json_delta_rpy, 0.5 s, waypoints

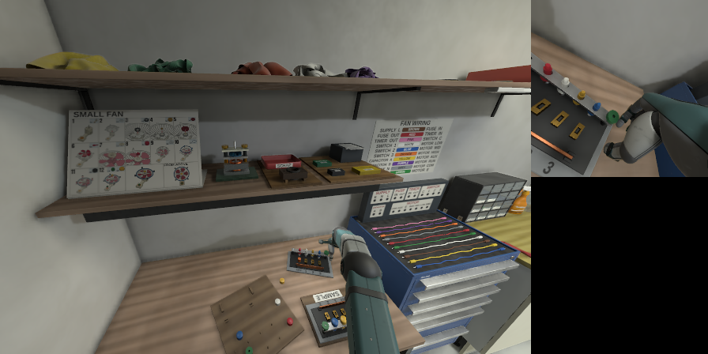R 768 -228 75, -13 4 -99, 94 -32 -14, 20, tips 15 23 124, 15 73 125, 6 43 74. Base. Camera 33 168 872, 92 -4 -39, -4 -100 0

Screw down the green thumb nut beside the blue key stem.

{"arm": {"position": {"x": 4.5, "y": 31.8, "z": 0.1}, "rotation": {"roll": 0.0, "pitch": 0.2, "yaw": 2.1}, "grip": 0.19, "thumb": {"thumb_x": 0.2, "thumb_y": 0.4, "thumb_z": 0.0}, "index": {"index_x": 0.0, "index_y": -3.5, "index_z": 0.0}, "middle": {"middle_x": -0.4, "middle_y": -0.3, "middle_z": -0.2}}}
